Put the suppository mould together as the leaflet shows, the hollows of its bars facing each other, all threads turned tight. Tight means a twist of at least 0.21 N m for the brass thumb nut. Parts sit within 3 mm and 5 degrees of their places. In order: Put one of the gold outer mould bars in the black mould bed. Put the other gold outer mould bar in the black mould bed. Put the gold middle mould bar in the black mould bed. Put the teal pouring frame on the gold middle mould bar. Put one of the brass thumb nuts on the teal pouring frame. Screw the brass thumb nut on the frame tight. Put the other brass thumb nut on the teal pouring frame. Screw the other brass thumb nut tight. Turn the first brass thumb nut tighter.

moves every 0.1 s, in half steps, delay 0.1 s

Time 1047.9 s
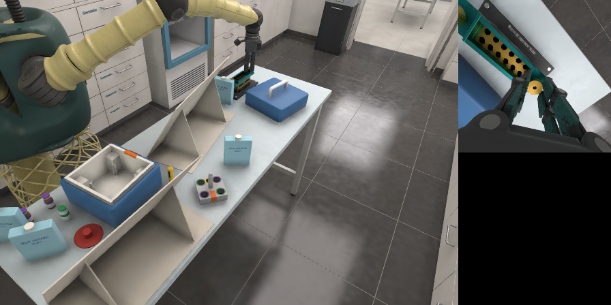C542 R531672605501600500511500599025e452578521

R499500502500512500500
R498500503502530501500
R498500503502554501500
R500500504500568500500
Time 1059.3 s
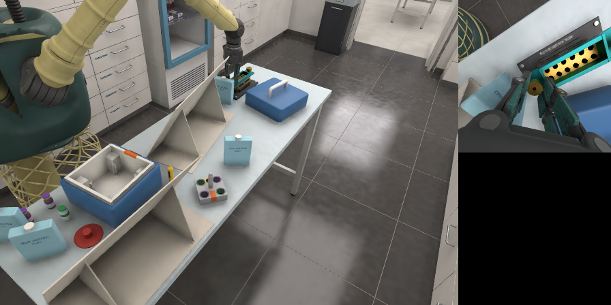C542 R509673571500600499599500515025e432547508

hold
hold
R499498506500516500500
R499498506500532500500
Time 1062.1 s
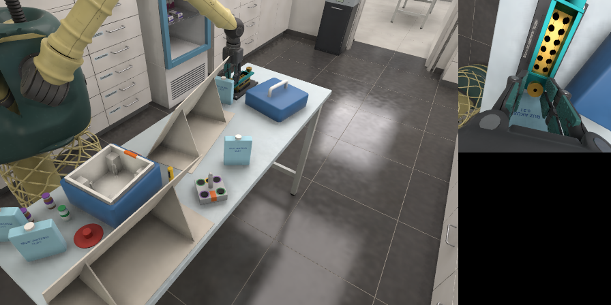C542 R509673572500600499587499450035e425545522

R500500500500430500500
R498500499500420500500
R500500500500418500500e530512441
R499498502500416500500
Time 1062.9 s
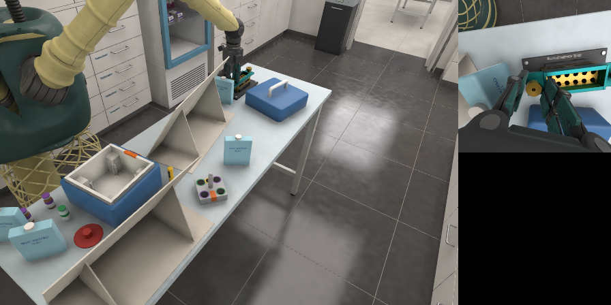C542 R509673572500600500581500559035e436549501

R499498502500484500500
hold
hold
R500500500500500500465
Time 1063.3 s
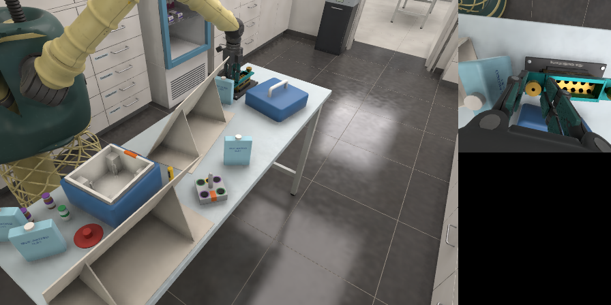C542 R509673572500600499572500570035e438551498

hold
hold
hold
R502500501501504498500
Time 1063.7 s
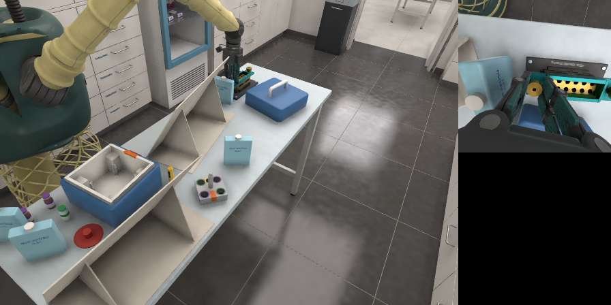C542 R508673572500600499572500570026e438551498

R502500501501516498500e496498502
R501500503500528500500
R501500503500532500500
R501500503500534500500
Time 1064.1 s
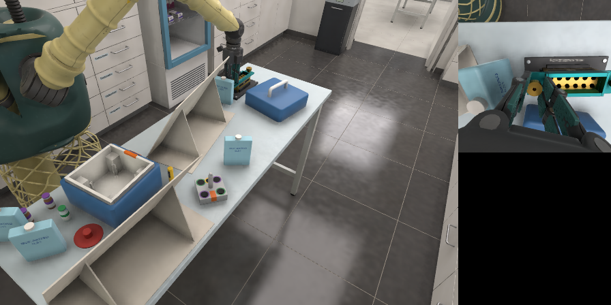C542 R509673572500600499580500559025e438551499

R500500504500532500500
R500500504500526500500
R500500504501518498500
hold
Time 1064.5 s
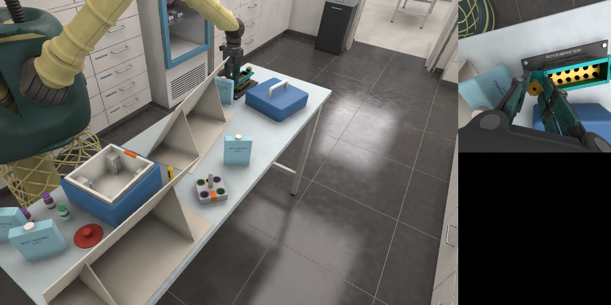C542 R509673571500600499590501543025e435549503

hold
R498500503500512500500
R500500504500520500500e496498507
R500500504501516498500
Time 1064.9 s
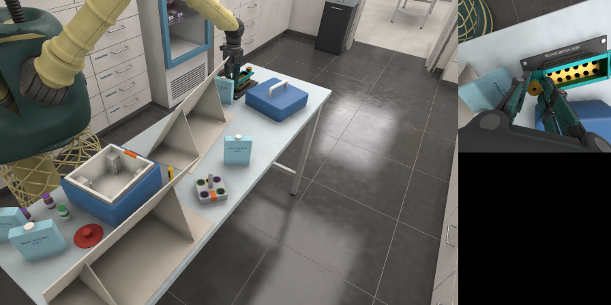C542 R509673571500600499593500537025e435548505

hold
hold
R500500504502512501500
R500500504502520501500
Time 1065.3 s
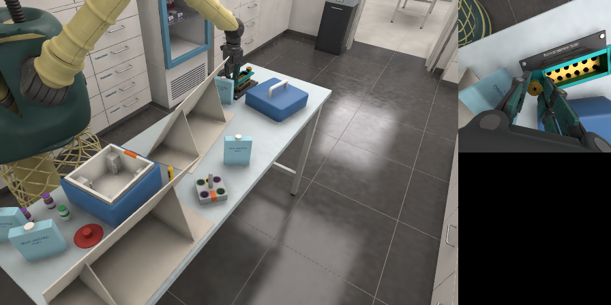C542 R509673571500600499594500533024e434548505

R500500504501516498500
hold
hold
R500500504502514501500
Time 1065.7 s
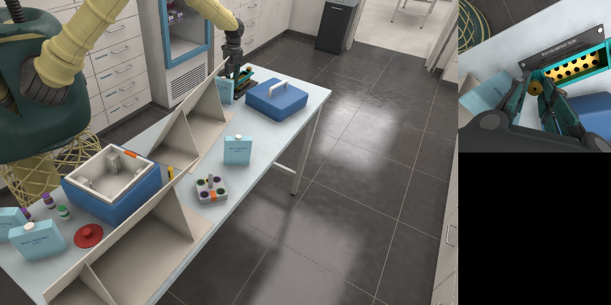C542 R509673571500600499597500526024e433548506

R500500504502522501500
R500500504501518498500
hold
hold
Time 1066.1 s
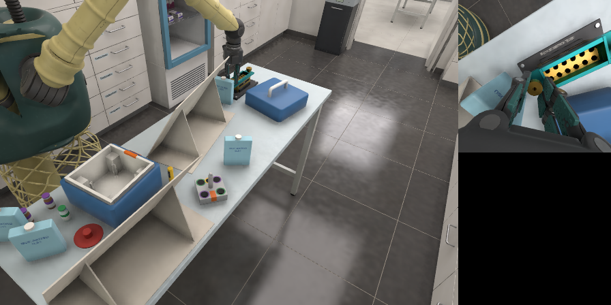C542 R509673571500600499598500519025e433547507

R500500504501506498525
hold
hold
R496498502500504500500
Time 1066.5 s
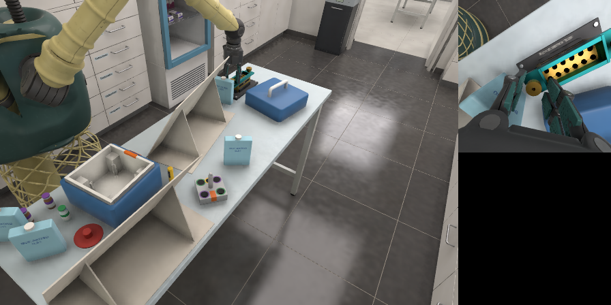C542 R509673572500600499599500517050e433547508

R497496501
R500492500
R500482500
R499466502
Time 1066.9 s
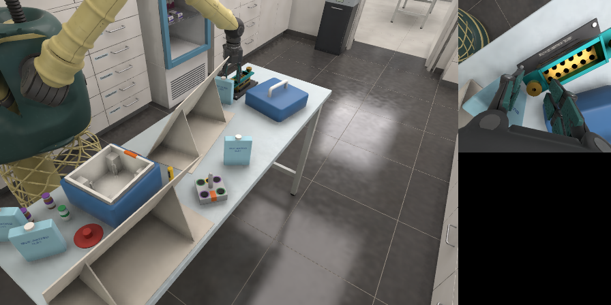C542 R509672572500600499599500516050e432547508

R496454502502500497500e482480487
R491442504507500488500e465462477
R483434501511500478500e443446471
R469436493514500473500
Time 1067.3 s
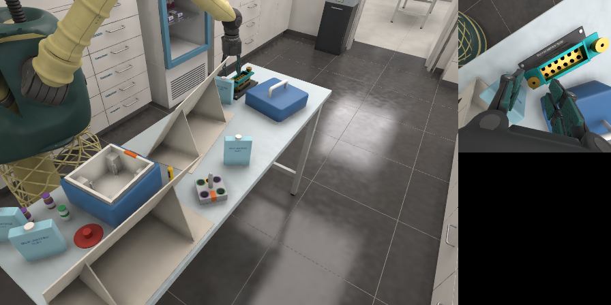C542 R508661572506600503599493516050e427542505

R458446484515500471500
R453456474515500471500
R449462468516500472500
R448468467513500478500
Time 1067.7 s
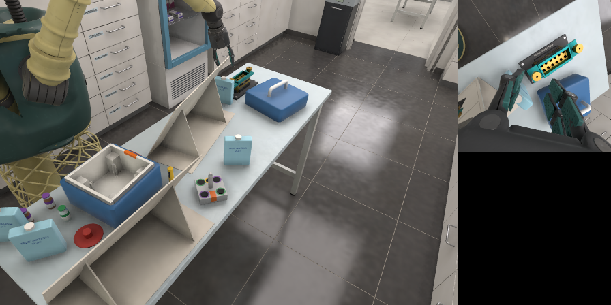C542 R499650568528595514595470514050e409528498

R455474471507500483500
R470484480503500490500
R482492487
R492496493
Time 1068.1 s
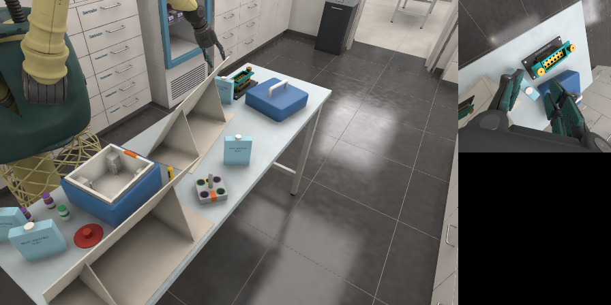C542 R490645563538590520591459512050e394519494

hold
hold
hold
hold
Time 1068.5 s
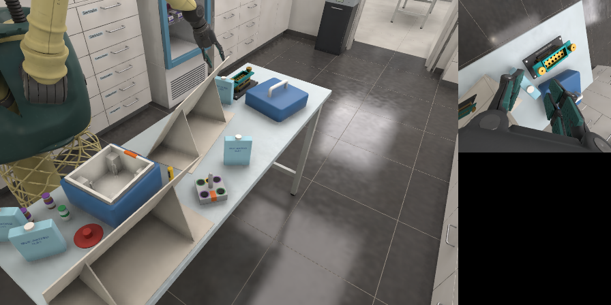C542 R490645562538591519591460512050e392519493

hold
hold
hold
hold
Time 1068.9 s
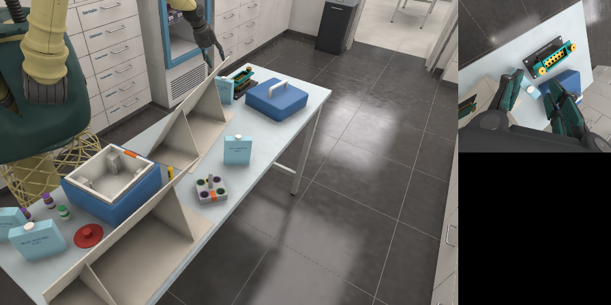C542 R490645562538591519591460512050e392519493

hold
hold
hold
hold
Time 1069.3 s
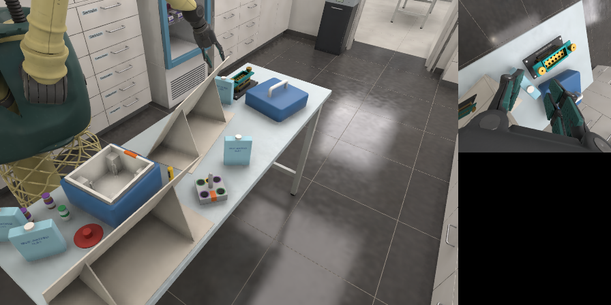C542 R490645562538591519591460512050e392519493

done
